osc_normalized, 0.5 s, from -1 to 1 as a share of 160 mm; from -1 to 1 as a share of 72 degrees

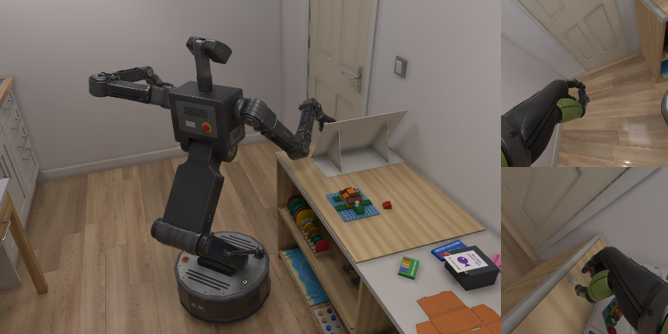R 563 -371 60, -11 -18 -98, 88 -47 -1, 16, tips 15 25 124, 15 68 126, 7 43 74, -9 40 66, -21 39 59. L 278 423 231, 2 0 -100, -92 39 -1, 0, tips 33 -78 94, 29 -110 121, 5 -41 64, -9 -38 59, -22 -37 54. Base. Camera -1376 -999 1118, 74 42 -52, 47 -88 -5

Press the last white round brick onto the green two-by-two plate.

[0.011, -0.011, -0.031, 0.000, 0.000, 0.000, 0.68, 0.000, 0.000, 0.000, 0.000, 0.000, 0.000, 0.000, 0.000, 0.000, 0.000, 0.000, 0.000, 0.000, 0.000, 0.000, -0.002, -0.001, 0.001, 0.000, 0.000, 0.000, 1.00, 0.000, 0.000, 0.000, 0.000, 0.000, 0.000, 0.000, 0.000, 0.000, 0.000, 0.000, 0.000, 0.000, 0.000, 0.000, 0.000, 0.000, 0.000]
